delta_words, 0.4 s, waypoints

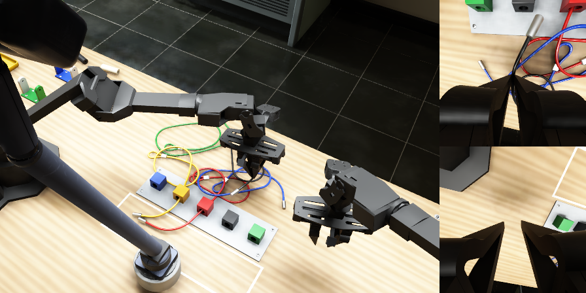R 237 774 426, -1 100 1, -98 -1 18, 23. L 111 813 624, 17 98 -8, -84 18 51, 4. Camera 893, 3 75 66, 100 -3 0

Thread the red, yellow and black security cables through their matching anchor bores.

R right 0 tipaway 0 L down 14 near 1 tipnear 2 ccw 7 tipleft 2 close 4
